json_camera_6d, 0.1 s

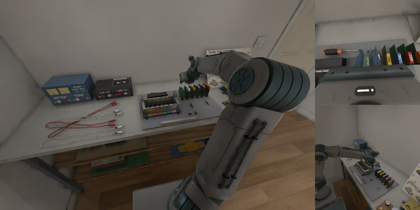R 177 -158 768, -14 14 98, 98 -14 16, 24. Base. Camera 518, 0 -76 -65
{"arm": {"position": [0.177, -0.158, 0.768], "rotation": [-0.165, -0.979, 0.122, 0.977, -0.145, 0.158], "gripper": 0.024}, "base": [0.000, 0.000, 0.000]}

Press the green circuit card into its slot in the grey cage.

{"arm": {"position": [0.178, -0.152, 0.773], "rotation": [-0.165, -0.979, 0.122, 0.977, -0.145, 0.158], "gripper": 0.024}, "base": [0.000, 0.000, 0.000]}
